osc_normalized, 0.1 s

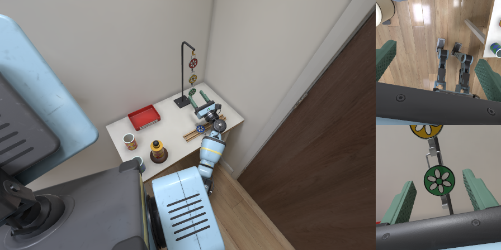R 604 -494 170, 92 25 29, 26 -96 0, 66. L 493 252 490, 0 0 -100, 0 -100 0, 110. Base. Camera 8 -223 808, 54 -21 -81, -33 -94 2

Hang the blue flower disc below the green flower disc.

[-0.063, -0.011, -0.008, -0.029, 0.112, -0.001, -0.19, 0.000, 0.000, 0.000, 0.000, 0.000, 0.000, -1.00, 0.000, 0.000, 0.000]
